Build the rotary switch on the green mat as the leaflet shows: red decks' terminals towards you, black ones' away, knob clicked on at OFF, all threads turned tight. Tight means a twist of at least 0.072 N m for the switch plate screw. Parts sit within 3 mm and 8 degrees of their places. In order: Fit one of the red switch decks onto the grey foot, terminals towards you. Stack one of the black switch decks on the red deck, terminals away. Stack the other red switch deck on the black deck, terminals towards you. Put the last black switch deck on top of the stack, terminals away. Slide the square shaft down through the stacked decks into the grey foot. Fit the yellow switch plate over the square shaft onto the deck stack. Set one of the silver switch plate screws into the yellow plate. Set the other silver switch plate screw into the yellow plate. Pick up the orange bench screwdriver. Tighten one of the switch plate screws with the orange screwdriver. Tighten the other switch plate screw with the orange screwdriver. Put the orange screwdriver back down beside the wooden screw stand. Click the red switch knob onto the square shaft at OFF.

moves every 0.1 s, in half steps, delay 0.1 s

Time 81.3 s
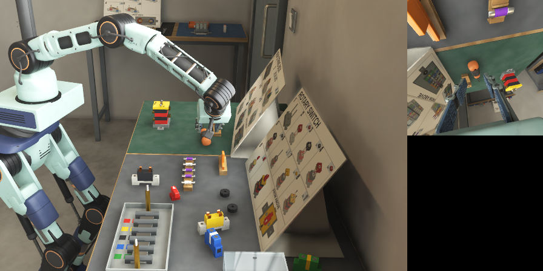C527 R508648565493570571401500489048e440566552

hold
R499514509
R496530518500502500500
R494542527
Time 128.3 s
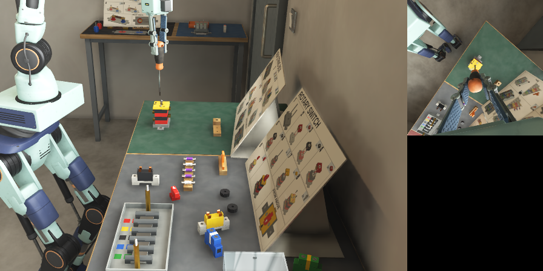C527 R463594614503600497561501579031e380507589

R503508509500464500500
R506510513500452500500
R504512513500454500500
R503516509500464500500
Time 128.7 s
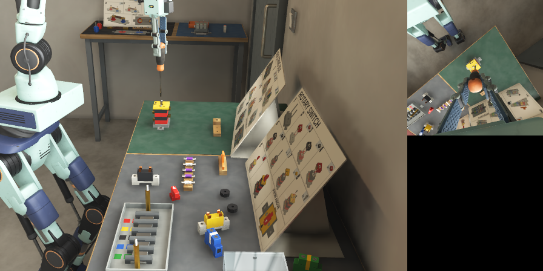C527 R464596616503600498535501594031e381507589

R502518506500480500500e503502508
R501516502
R500514500
R499512498499508498500
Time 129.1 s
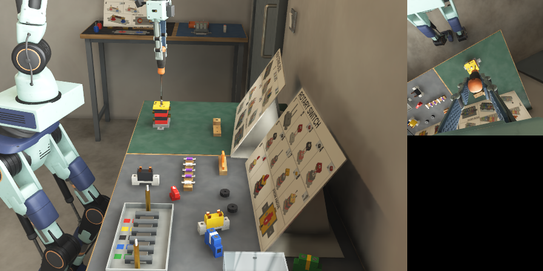C527 R464599617503600498523501597031e382508590

R500508500500546500500
R500504500500586500500
R500504500500606500500
R497504499500612500500
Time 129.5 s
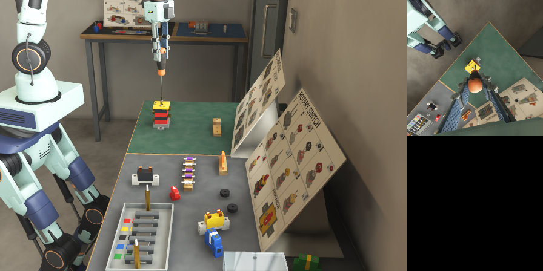C527 R465600617502600497562501579031e383508591

R499504498500612500500
R500504500500612500500
R498504501500612500500
R498504501500612500500
